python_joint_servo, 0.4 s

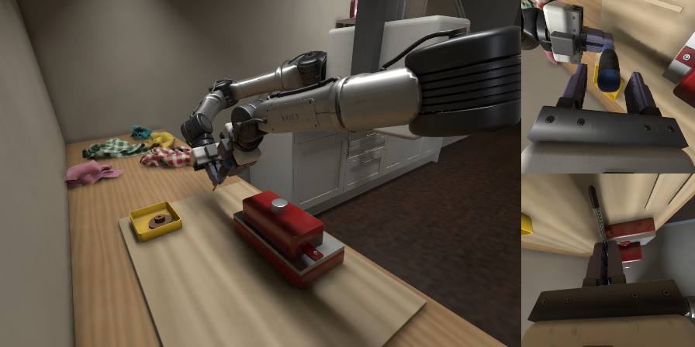R joints 65 62 -82 112 105 -50 -52, 452 -210 108, 2 66 -75, -100 3 0, 5. L joints 93 18 -104 104 98 -32 79, 456 -117 195, -2 -71 -71, 2 71 -71, 54. Torso joints 384. Base. Camera 761 436 427, -53 -75 -40, -80 59 -3
right.servo_j([1.126, 1.090, -1.440, 1.961, 1.839, -0.875, -0.901])
right.gripper.move(0.005)
left.servo_j([1.618, 0.308, -1.813, 1.809, 1.705, -0.561, 1.380])
left.gripper.move(0.054)
torso.move(0.384)
base.move(0.000, 0.000, 0.000)

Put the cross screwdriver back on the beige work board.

right.servo_j([1.139, 1.096, -1.466, 1.989, 1.766, -0.892, -0.839])
right.gripper.move(0.000)
left.servo_j([1.666, 0.424, -1.768, 1.886, 1.797, -0.623, 1.313])
torso.move(0.387)
